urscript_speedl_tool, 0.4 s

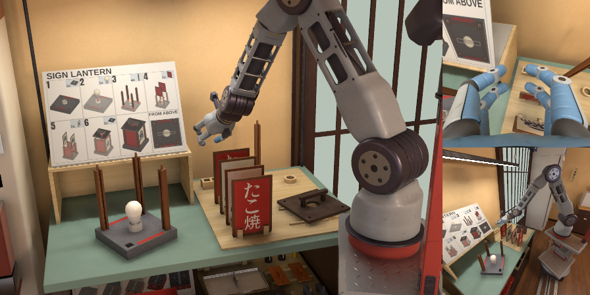R -58 573 1613, -36 64 68, 88 0 47, 31, tips 18 -23 146, 18 23 147, -18 23 147, -18 -23 147. Base. Camera 1621, -1 36 93, 100 3 0

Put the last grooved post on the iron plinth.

speedl(in_tool([0.026, 0.226, 0.038, -0.21, 0.01, 0.17]), a=5)
rq_move(193)
set_thumb([0.000, 0.000, 0.000])
set_index([0.000, 0.000, 0.000])
set_middle([0.000, 0.000, 0.000])
set_ring([0.000, 0.000, 0.000])
set_base([0.000, 0.000, 0.000])
